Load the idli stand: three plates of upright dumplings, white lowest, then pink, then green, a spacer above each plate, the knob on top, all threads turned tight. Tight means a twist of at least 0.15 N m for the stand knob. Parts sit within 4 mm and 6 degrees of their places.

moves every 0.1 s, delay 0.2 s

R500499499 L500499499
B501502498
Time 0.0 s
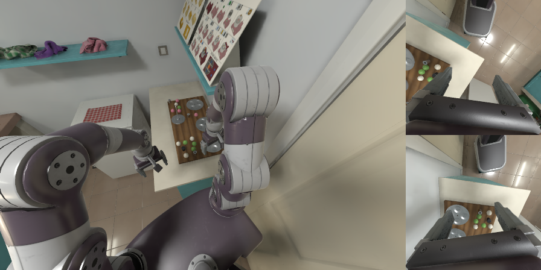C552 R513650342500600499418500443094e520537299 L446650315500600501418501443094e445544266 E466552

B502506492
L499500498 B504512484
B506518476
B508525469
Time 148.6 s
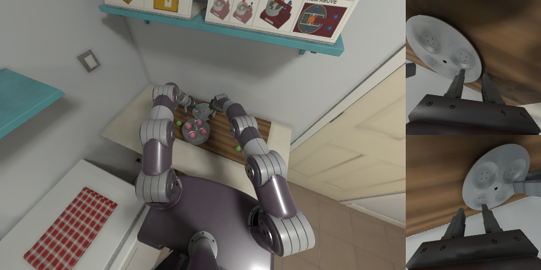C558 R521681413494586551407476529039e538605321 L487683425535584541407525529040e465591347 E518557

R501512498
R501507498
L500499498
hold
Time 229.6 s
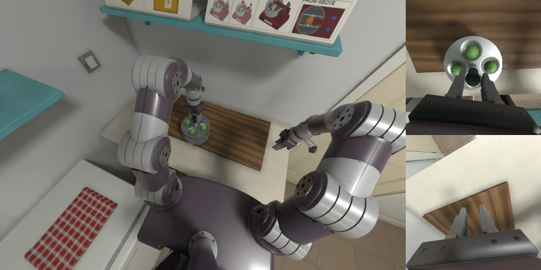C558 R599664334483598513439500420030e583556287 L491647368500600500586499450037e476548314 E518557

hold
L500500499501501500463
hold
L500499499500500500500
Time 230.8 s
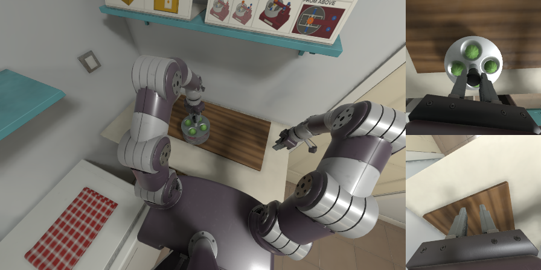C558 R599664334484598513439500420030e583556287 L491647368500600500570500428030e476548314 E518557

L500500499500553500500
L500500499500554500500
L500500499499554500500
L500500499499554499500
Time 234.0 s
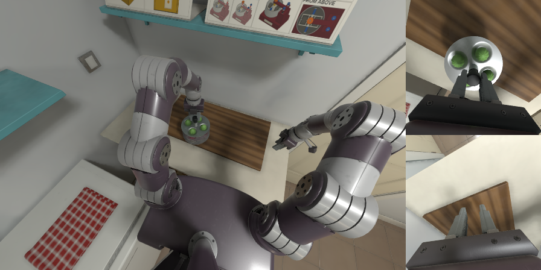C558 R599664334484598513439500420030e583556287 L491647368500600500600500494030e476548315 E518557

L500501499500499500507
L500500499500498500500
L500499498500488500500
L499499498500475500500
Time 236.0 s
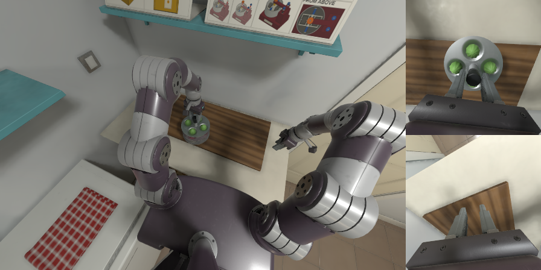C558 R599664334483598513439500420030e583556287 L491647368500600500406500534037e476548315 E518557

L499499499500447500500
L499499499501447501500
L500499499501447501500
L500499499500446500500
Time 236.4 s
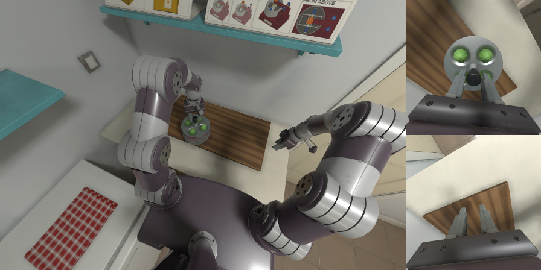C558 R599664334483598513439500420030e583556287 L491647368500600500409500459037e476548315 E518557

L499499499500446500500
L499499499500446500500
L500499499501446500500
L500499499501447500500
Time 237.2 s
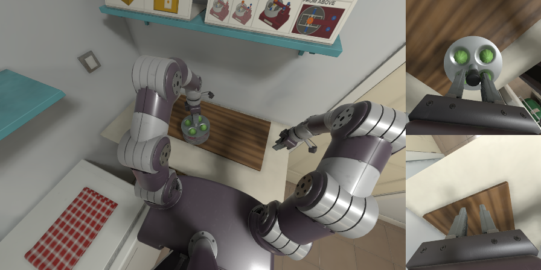C558 R599664334483598513439500420030e583556287 L491647368500600500539500408037e476548315 E518557

L500499499501456501500
L500499499500467501500
L499499499500482500500
L499499499500493500500
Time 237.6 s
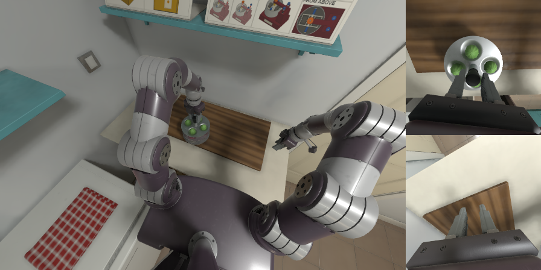C558 R599664334483598513439500420030e583556287 L491647368500600500586500450037e476548315 E518557

hold
L500499499500500500463
hold
hold
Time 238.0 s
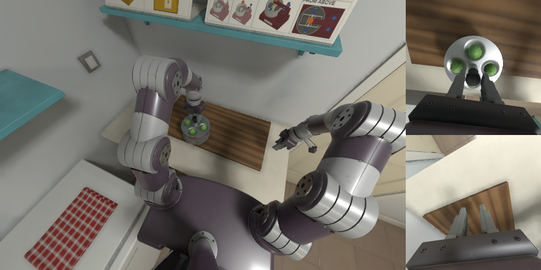C558 R599664334483598513439500420030e583556287 L491647368500600500589500455036e476548315 E518557

hold
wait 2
L500500499500512500500
L500500499500526500500
L500500499500539500500
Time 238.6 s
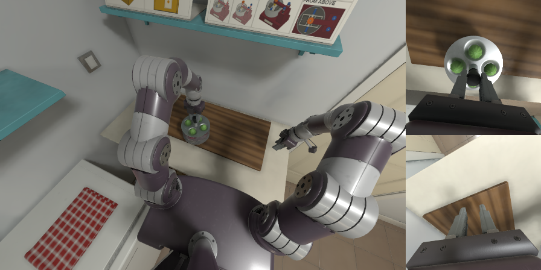C558 R599664334484598513439500420030e583556287 L491647368500600500589500454030e476548315 E518557

L500500499500548499500
L500500499500552499500
L500500499500553499500
L500500499500554499500
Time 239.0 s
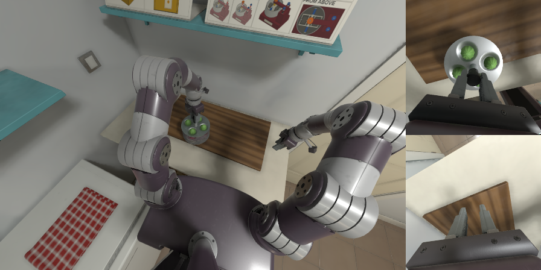C558 R599664334483598513439500420030e583556287 L491647368500600500547500412030e476548315 E518557

L500500499499554500500
L500500499499554500500
L500500499499554500500
L500500499499553500500
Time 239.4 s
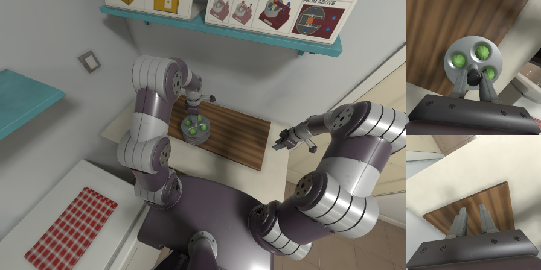C558 R599664334484598513439500420030e583556287 L491647368500600501472501404030e476548314 E518557

L500500500499553500500
L500500500499553500500
L500500500499554500500
L500500500499553500500
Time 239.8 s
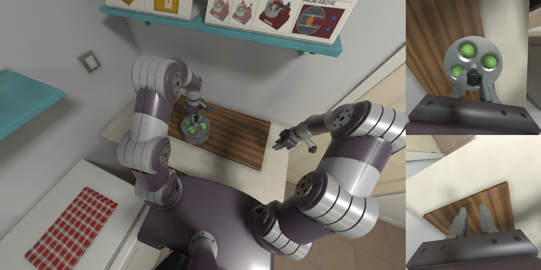C558 R599664334484598513439500420030e583556287 L491647368500600501413501451030e476548315 E518557

L500501500499553500500
L500501500500554500500
L500501500500554500500
L500501500500553500500
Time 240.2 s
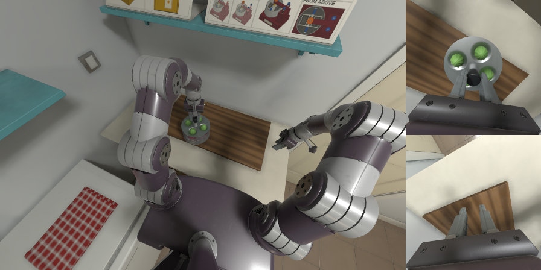C558 R599664334484598513439500420030e583556287 L491647368500600500404500527030e476548315 E518557

L500501500500554500500
L501501500500553500500
L501501500500554500500
L501501499500554499500
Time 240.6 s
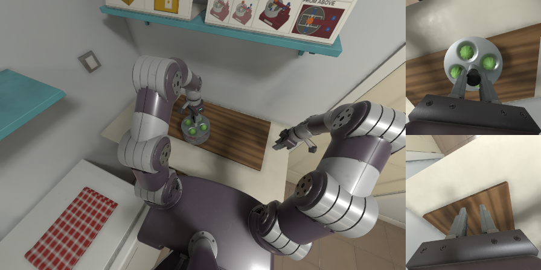C558 R599664334484598513439500420030e583556287 L491647368500600500450500587030e476548315 E518557

L501501499500554499500
L501501499499554500500
L501501499499553500500
L501501499499553499500
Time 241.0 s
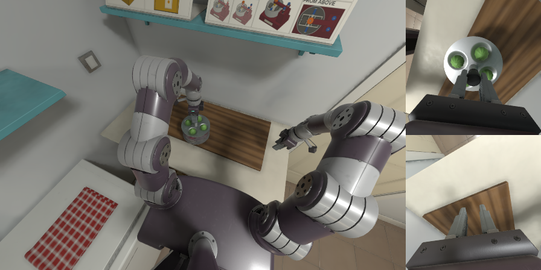C558 R599664334484598513439500420030e583556287 L491647368500600500525500597030e476548315 E518557

L500501499499553500500
L500501499499553500500
L500501499499552500500
L500501499500544500500
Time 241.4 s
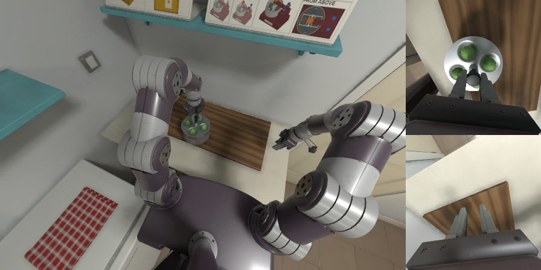C558 R599664334484598513439500420030e583556287 L491647368500600500586499552030e476548315 E518557

L500501499500533500500
L500501499500519500500
hold
hold
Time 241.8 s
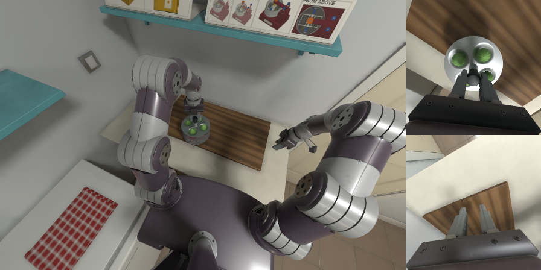C558 R599664334484598513439500420030e583556287 L491647368500600500600500496030e476548315 E518557

hold
L500501499500499500510
L500501499500499500507
hold
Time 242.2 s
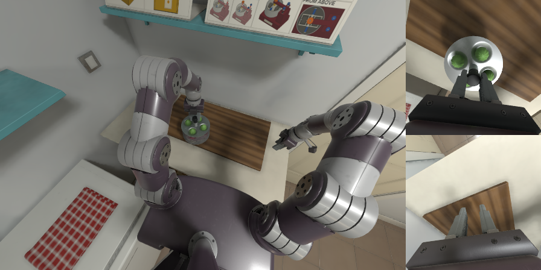C558 R599664334484598513439500420030e583556287 L491647368500600500600500493032e476548315 E518557

L499499499500500500500
L499499498500494500500
L499499499500482500500
L500499499500468500500
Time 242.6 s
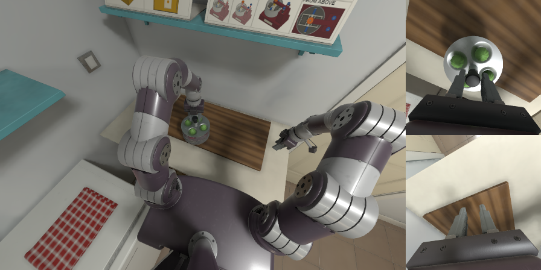C558 R599664334483598513439500420030e583555287 L491648368500600500600500495037e476548315 E518557

L500499499500456500500
L500499499500449500500
L499499499500447500500
L499500499500447501500
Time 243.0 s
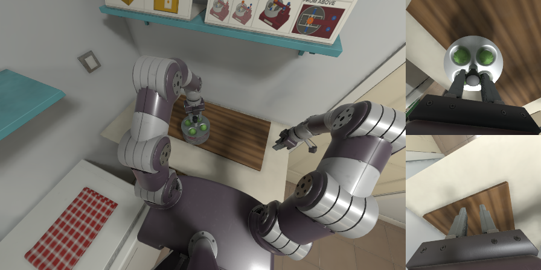C558 R599664334483598513439500420030e583556287 L491648368500600500590500544037e476548315 E518557

L499500499500446501500
L500499499501447500500
L500499499501446500500
L499499499500446500500
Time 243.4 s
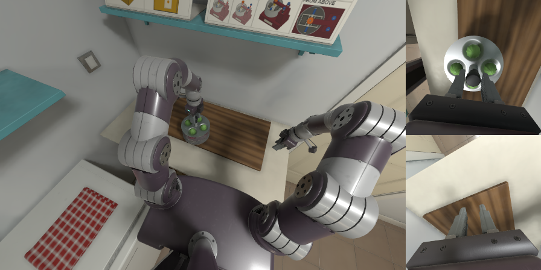C558 R599664334483598513439500420030e583556287 L491648368500600500533500594037e476548315 E518557

L499499499500446500500
L500499499500446500500
L500499499500446500500
L499499499500447500500
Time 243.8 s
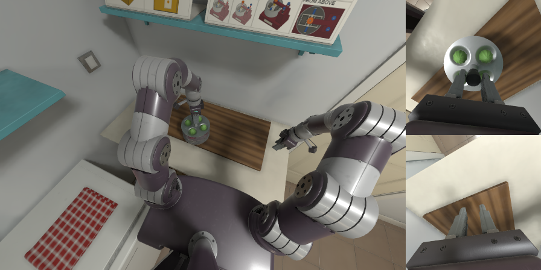C558 R599664334483598513439500420030e583556287 L491648368500600500457500590037e476548315 E518557

L499499499500447500500
L499499499500446500500
L500499499500446500500
L500499499500447500500
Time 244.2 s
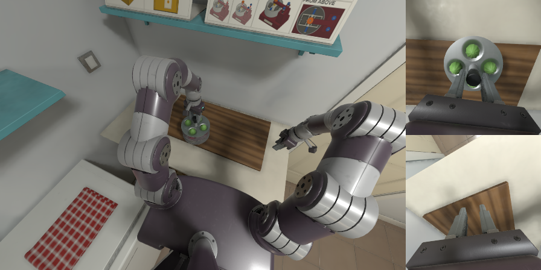C558 R599664334483598513439500420030e583556287 L491647368500600500406500535037e476548315 E518557

L500500499500447500500
L499500499500446500500
L499499499500447500500
L499499499500447501500
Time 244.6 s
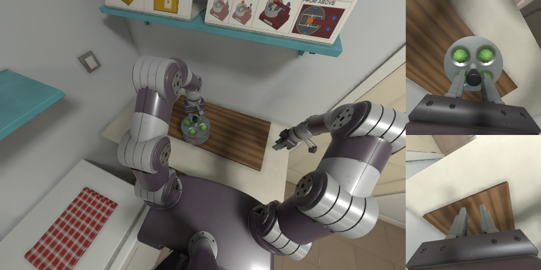C558 R599664334483598513439500420030e583556287 L491648368500600500409500459037e476549315 E518557

L500499499501447501500
L500499499501446500500
L499499499501446500500
L499499499500446500500
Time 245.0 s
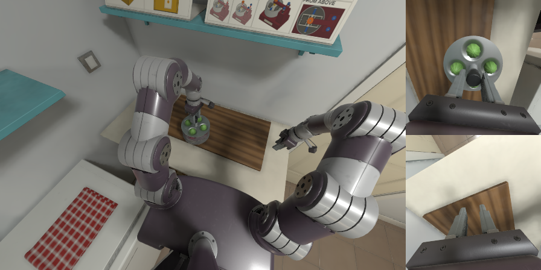C558 R599664334483598513439500420030e583556287 L491648368500600500463500407037e476548315 E518557

L500499499500447500500
L500499499500447500500
L499499499500447500500
L499499499501452500500
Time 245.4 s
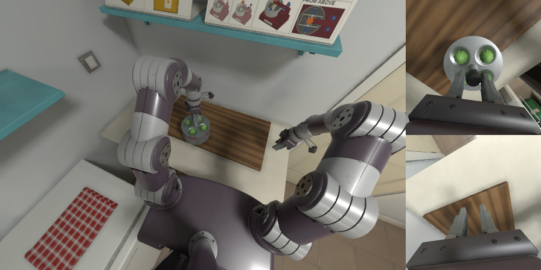C558 R599664334483598513439500420030e583556287 L491647368500600500540500408037e476548315 E518557

L499499499501461500500
L500499499500474500500
L500499499500488500500
hold
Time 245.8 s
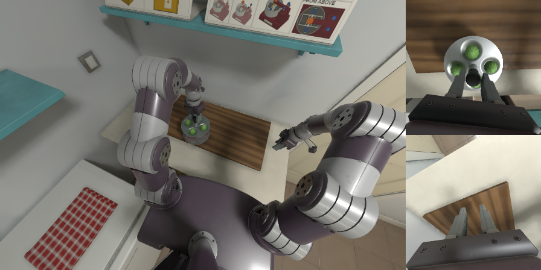C558 R599664334483598513439500420030e583556287 L491647368501600500586500450037e476548315 E518557

hold
L499500499500500500463
hold
hold
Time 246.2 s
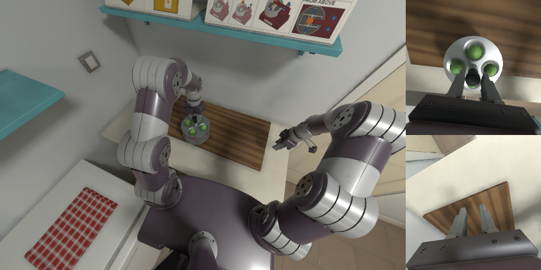C558 R599664334483598513439500420030e583556287 L491647368500600500589500455031e476548315 E518557

hold
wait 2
L500499499500512500500
L500500499500526500500
L500500499500539500500
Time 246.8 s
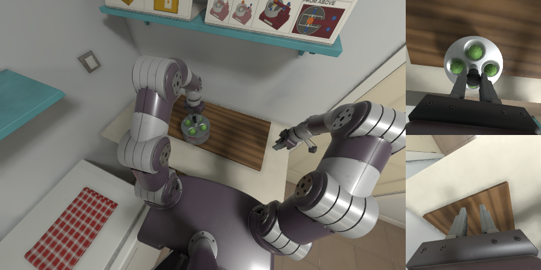C558 R599664334483598513439500420030e583556287 L491647368501600500587500450030e476548315 E518557

L500500499500548500500
L500500499500552500500
L499500499500553500500
L499500499500553500500
